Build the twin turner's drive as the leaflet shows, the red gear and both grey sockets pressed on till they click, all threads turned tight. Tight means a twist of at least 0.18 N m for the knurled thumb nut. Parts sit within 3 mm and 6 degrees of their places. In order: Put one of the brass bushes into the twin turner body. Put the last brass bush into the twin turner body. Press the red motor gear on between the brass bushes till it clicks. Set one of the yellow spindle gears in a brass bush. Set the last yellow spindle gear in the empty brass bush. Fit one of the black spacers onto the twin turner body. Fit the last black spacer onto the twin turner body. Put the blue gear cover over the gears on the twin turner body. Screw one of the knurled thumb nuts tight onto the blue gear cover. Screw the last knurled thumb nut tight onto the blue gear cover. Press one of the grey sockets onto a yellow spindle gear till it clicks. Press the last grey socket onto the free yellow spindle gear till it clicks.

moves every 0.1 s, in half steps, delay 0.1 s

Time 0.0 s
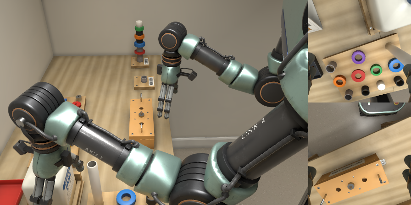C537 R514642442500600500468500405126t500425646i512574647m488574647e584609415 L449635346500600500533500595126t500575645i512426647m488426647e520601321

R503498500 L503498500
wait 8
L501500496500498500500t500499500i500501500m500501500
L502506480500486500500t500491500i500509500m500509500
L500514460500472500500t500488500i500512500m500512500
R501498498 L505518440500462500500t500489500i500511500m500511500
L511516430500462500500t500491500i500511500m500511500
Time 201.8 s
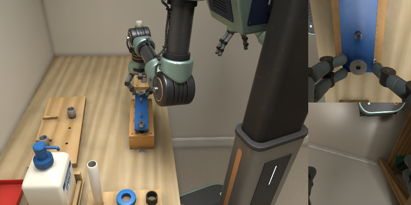C537 R592642545500600500407500463126t500425646i512574647m488574647e617609474 L487661484500600500400500500037t500527645i512473646m488473646e513607409

L501488498
L501472498
L478464494
L450466488
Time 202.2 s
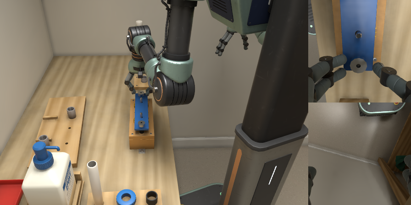C537 R592642545500600500407500463126t500425646i512574647m488574647e617609474 L487658484500600501400500500038t500528646i512473646m488472647e511607408

L417482483
L398502480500498500500
L388516476
L386520475
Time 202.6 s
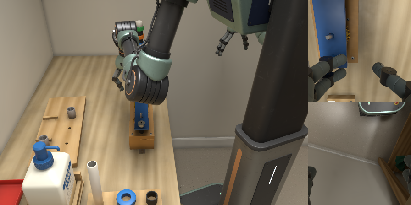C537 R591642545500600500407500463126t500425646i512574647m488574647e617609474 L470656481500600500400500500038t500528646i512473646m488473647e485598403

L389522477
L391524479
L389524477502498501500
L391524476
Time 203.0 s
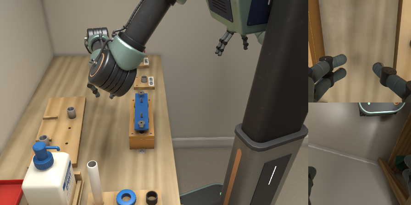C537 R591642545500600500407500463126t500425646i512574647m488574647e617609474 L446661477500600500400500499038t500528646i512473646m488473647e470589402

L392524477
L395526477499500502500
L412520482
L438514486
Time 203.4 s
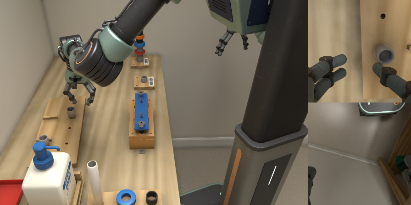C537 R591642545500600500407500463126t500425646i512574647m488574647e617609474 L427666473500600500400500499038t500528646i512473646m488473647e465586407

L465506491
hold
hold
hold
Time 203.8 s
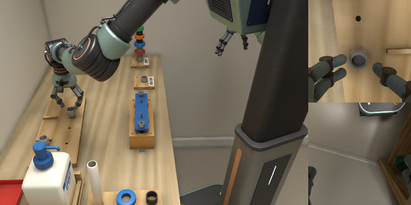C537 R591642545500600500407500463126t500425646i512574647m488574647e617609474 L417668472500600500400500499038t500528646i512473646m488473647e463586411

hold
L503498500500498500500
L503500500
L503510500
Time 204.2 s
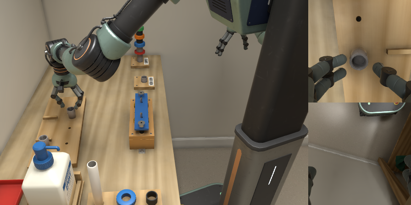C537 R591642545500600500407500463126t500425646i512574647m488574647e617609474 L417668472500600500400500498038t500528646i512473646m488473647e463586411

L504524498
L504536498
L503538500
L503532500
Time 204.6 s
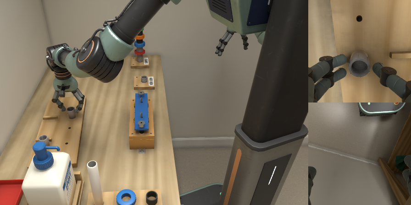C537 R591642545500600500407500463126t500425646i512574647m488574647e617609474 L418675472500600500400500498038t500528646i512473646m488473647e466589414

L503522500
hold
hold
hold
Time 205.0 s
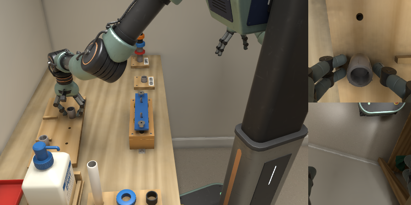C537 R591642545500600500407500463126t500425646i512574647m488574647e617609474 L418678472500600500400500498038t500528646i512473646m488473647e467590416

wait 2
Lt500498500m500502500
Lt500494500i500504501m500505500
Lm500505500
Lt500494500m500505500
Lt500494500i500506500m500505500
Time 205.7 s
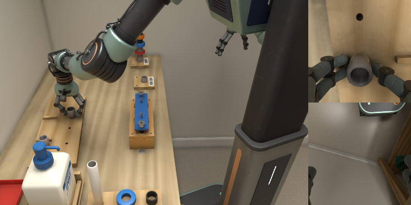C537 R591642545500600500407500463126t500425646i512574647m488574647e617609474 L418678472500600500400500498030t500523646i512476647m488477647e467590416

Lt500494500i500506500m500505500
Lt500499500i500503500m500501500
Lt500495498i500504499m500504499
Lt500490496i500507497m500507497
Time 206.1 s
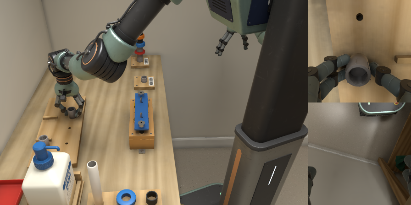C537 R591642545500600500407500463126t500425646i512574647m488574647e617609474 L418678472500600500400500498026t500521646i512478648m488479647e467590416

Lt500485494i500510496m500511496
Li500510496
L503488500t500486495i500511497
L503474500
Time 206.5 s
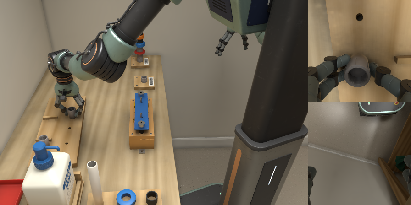C537 R591642545500600500407500463126t500425646i512574647m488574647e617609474 L418678472500600500400500498023t500520645i512479647m488480646e467590416

L515458498
L535448499
L564448500
L585452500
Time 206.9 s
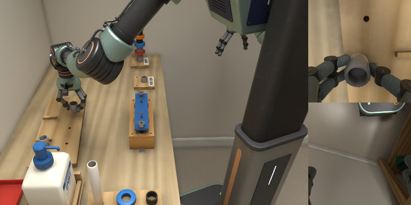C537 R591642545500600500407500463126t500425646i512574647m488574647e617609474 L422670472500600500400500498023t500520645i512479647m488480646e465588410

L601458500500498497500
L602464502
L602468502
L605472502
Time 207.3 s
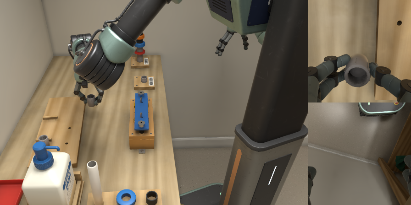C537 R591642545500600500407500463126t500425646i512574647m488574647e617609474 L444661472500600500400500497023t500520645i512479647m488480646e468585398

L605472502500498497500
L605472502
L605472502
L602474502
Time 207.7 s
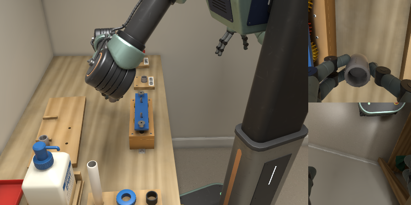C537 R591642545500600500407500463126t500425646i512574647m488574647e617609474 L465656472501600500400501496023t500520645i512479647m488480646e477590394

L602476502
L598480501500500497500
L581490502
L557500502
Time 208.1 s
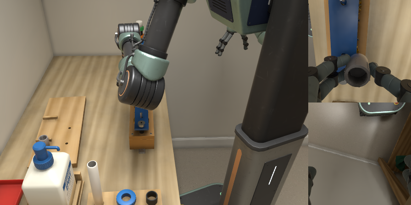C537 R591642545500600500407500463126t500425646i512574647m488574647e617609474 L483652472502600500400502496023t500520645i512479647m488480646e492597393

L533504499
hold
hold
hold
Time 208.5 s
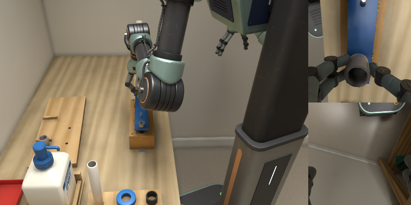C537 R592642545500600500407500463126t500425646i512574647m488574647e617609474 L488653472502600500400502496023t500520645i512479647m488480646e504601395

L501498498t500486495i500511496m500511497
Lt500483493i500514495m500513496
L500500500502500501500t500482493m500514496
L500504500
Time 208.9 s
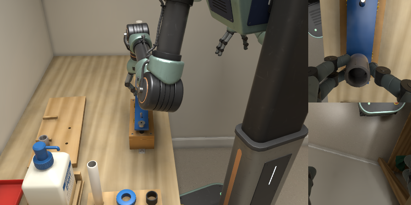C537 R591642545500600500407500463126t500425646i512574647m488574647e617609474 L488653472502600500400502496023t500519645i512479647m488480646e504601395

L501506498
L501506498
L501504498
L501504498
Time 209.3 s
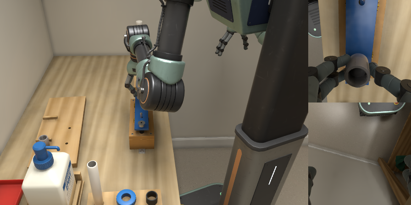C537 R591642545500600500407500463126t500425646i512574647m488574647e617609474 L488655472502600500400502496023t500519645i512479647m488480647e505601395

L501506498
L500508497
L500508497
L501506498
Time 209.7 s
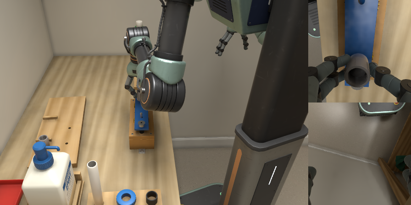C537 R592642545500600500407500463126t500425646i512574647m488574647e617609474 L488656472502600500400502496023t500519645i512479647m488480647e505601395

L503506500
L501506498
L501508498
hold
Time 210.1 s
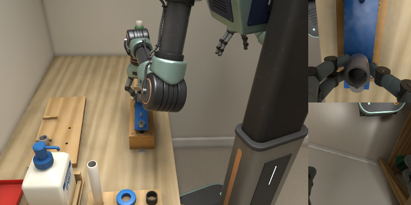C537 R592642545500600500407500463126t500425646i512574647m488574647e617609474 L488658472502600500400502496023t500519645i512479647m488480647e506602395

hold
L501498498
hold
Li500515495m500515495
L503502497t500471485i500523490m500523490
L501508498t500464479i500529487m500529486
L501512498i500529486m500529486
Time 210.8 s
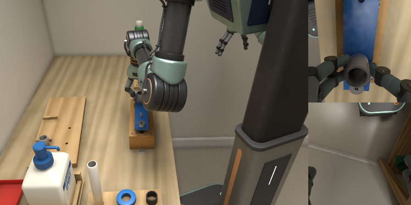C537 R591642545500600500407500463126t500425646i512574647m488574647e617609474 L488659472502600501400502496022t500519645i512480646m488480646e506602395

L501516498i500529487
hold
Lt500464478
hold
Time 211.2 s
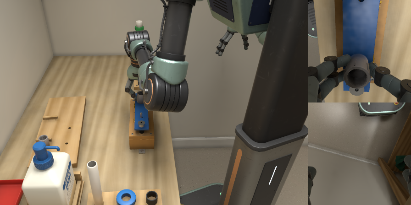C537 R592642545500600500407500463126t500425646i512574647m488574647e617609474 L488659472502600501400502496021t500518645i512480646m488481646e507602395

hold
L501508498
L501502498
L501496498
L501492498
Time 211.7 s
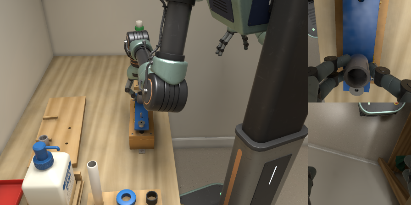C537 R592643545500600500407500463126t500425646i512574647m488574647e617609474 L488659472502600500400502496021t500518644i512480646m488480646e506602395

L501490498
hold
hold
L503498497
hold
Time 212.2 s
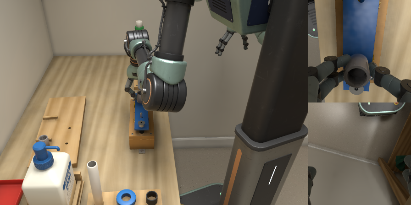C537 R591642545500600500407500463126t500425646i512574647m488574647e617609474 L488659472502600500400502496021t500518645i512480646m488480646e506602395

hold
hold
L501498498
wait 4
Lt500481492i500516495m500515495
Lt500501500i500501500m500501500
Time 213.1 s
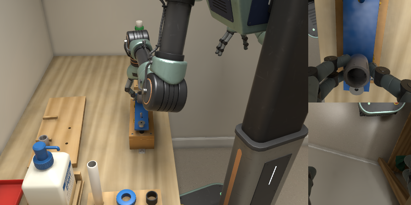C537 R591642545500600500407500463126t500425646i512574647m488574647e617609474 L488659472502600500400502496021t500518644i512480646m488480646e506602395

Lt500502500i500499500m500499500
Lt500502500i500498500m500498500
Lt500502500i500497500m500497500
Lt500506500i500494500m500494500
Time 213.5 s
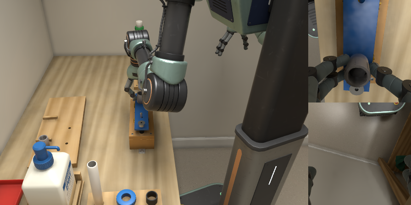C537 R592642545500600500407500463126t500425646i512574647m488574647e617609474 L488659472502600500400502496027t500521645i512477647m488478646e506602395

Lt500507500m500494500
Li500497500m500497500
Lm500499500
hold
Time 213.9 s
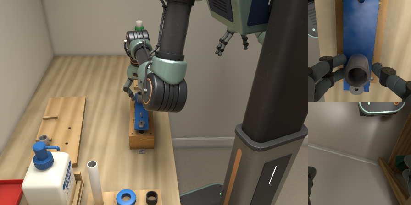C537 R591642545500600500407500463126t500425646i512574647m488574647e617609474 L488659472502600500400502496038t500528645i512472647m488473647e506602395

L501490498
L501474498
L503460500
L503454500
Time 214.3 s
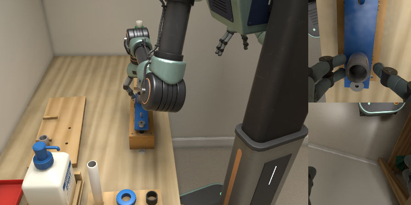C537 R592642545500600500407500463126t500425646i512574647m488574647e617609474 L488656472502600500400502496039t500529645i512472647m488473647e505601394

L488458492
L462464483
L437480472
L421498465500502500500
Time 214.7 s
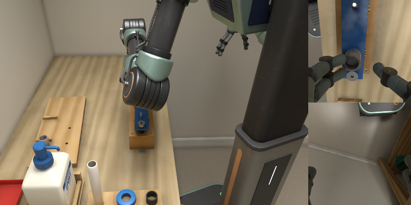C537 R592642545500600500407500463126t500425646i512574647m488574647e617609474 L481648470502600500400502496039t500529645i512472647m488473647e487593390

L414512462500504500500
L410518461
L407522461502504501500
L407524461
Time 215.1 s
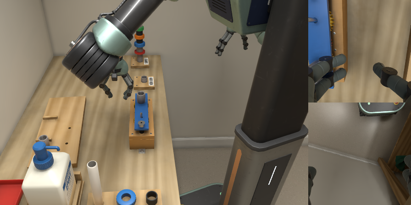C537 R591642545500600500407500463126t500425646i512574647m488574647e617609474 L465651463502600500400502498039t500529645i512472647m488473647e466574386

L407526461500504503500
L405528459499504502500
L405528459
L407526458502504501500
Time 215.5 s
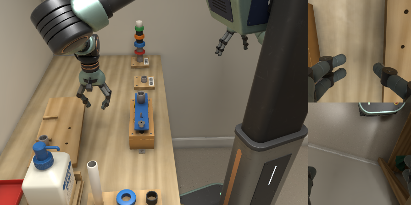C537 R591642545500600500407500463126t500425646i512574647m488574647e617609474 L442658455501600500400501501039t500529645i512472647m488473647e451554389

L408524456502504501500
L406524452500504503500
L407522451500504503500
L410518445
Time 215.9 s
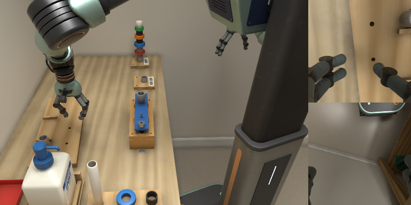C537 R591642545500600500407500463126t500425646i512574647m488574647e617609474 L423663446501600501400500503039t500529645i512472647m488473647e451555390

L417514440499504502500
L425510434499504502500
L439508436
L457510449500502503500
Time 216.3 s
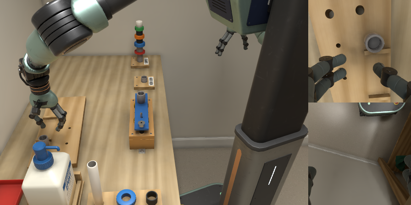C537 R591642545500600500407500463126t500425646i512574647m488574647e617609474 L408666435500600500400500506039t500529645i512472647m488473647e452557391

L477514469
L491508486
hold
L503498500
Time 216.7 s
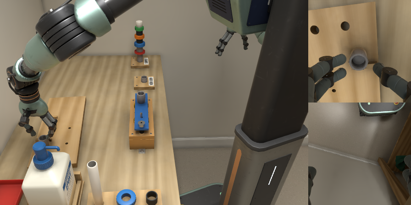C537 R591642545500600500407500463126t500425646i512574647m488574647e617609474 L403668430500600500400500506039t500529645i512472647m488473647e453561391

hold
L504500498
L504510498
L504522498498502499500
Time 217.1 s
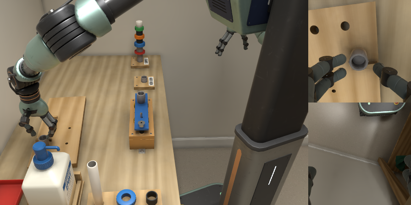C537 R591642545500600500407500463126t500425646i512574647m488574647e617609474 L403668430499600500400499506039t500529645i512472647m488473647e453561391

L506534500
L504538501
L503534500
L503524500
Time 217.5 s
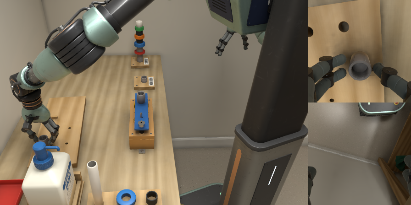C537 R591642545500600500407500463126t500425646i512574647m488574647e617609474 L403676430500600500400500507039t500529645i512472647m488473647e457570394

hold
hold
hold
hold
hold
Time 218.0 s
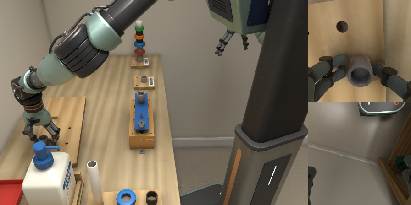C537 R591642545500600500407500463126t500425646i512574647m488574647e617609474 L403678430500600500400500507039t500529645i512472647m488473647e459573396

hold
L503496500
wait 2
Lt500499500i500502500m500502500
Lt500496500i500506500m500505500
hold
Lt500496500i500506500m500505500
Lt500496501i500506500m500505500
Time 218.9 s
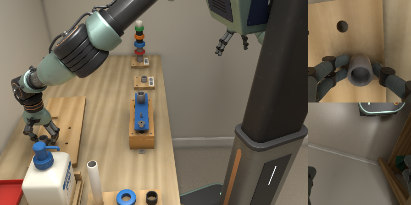C537 R591642545500600500407500463126t500425646i512574647m488574647e617609474 L403678430500600500400500507031t500525645i512478647m488477647e459573395

Lt500496500i500506500m500505500
Lt500501500i500501500m500505500
Lt500501500m500505500
Lt500494498i500504498m500502499
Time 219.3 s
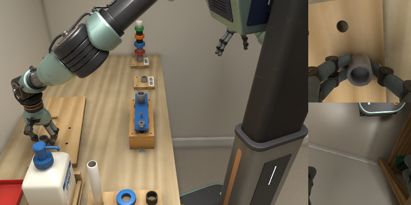C537 R591642545500600500407500463126t500425646i512574647m488574647e617609474 L404678430500600500400500507028t500525646i512480647m488481647e459573395

Lt500488497i500508497m500504498
hold
L503488500t500491497i500507498m500505498
L503474500t500491497i500508498m500507498
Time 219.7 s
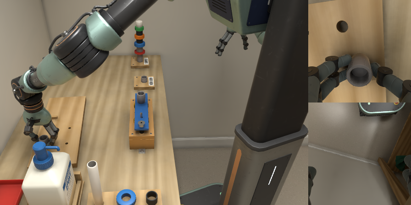C537 R591642545500600500407500463126t500425646i512574647m488574647e617609474 L404678430500600500400500507024t500522645i512481647m488481646e458573395

L513458506
L534448519
L558448534
L577452549
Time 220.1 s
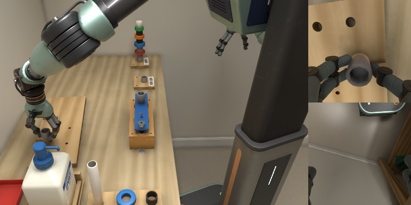C537 R591642545500600500407500463126t500425646i512574647m488574647e617609474 L407670432500600499400500507024t500522645i512481647m488481646e455565391

L587462555501498498500m500506498
L592466556t500490497i500509497m500507498
L592470556500498497500t500489496i500510496m500508497
L592472556t500491497i500509497m500507498
